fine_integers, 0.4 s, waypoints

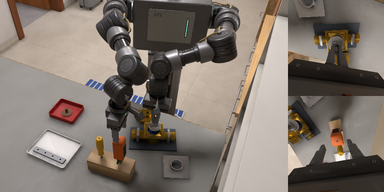R 685 -161 266, 0 0 -100, 97 -23 0, 64. L 500 -33 150, 0 0 -100, -21 -98 0, 8. Base. Camera 1359 -41 1094, -73 -4 -69, -9 100 3
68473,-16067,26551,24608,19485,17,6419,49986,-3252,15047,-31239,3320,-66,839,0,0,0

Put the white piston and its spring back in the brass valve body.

68576,-15983,26489,24582,19457,66,6419,49394,-3766,13895,-31236,3315,-38,38,-11,0,-1
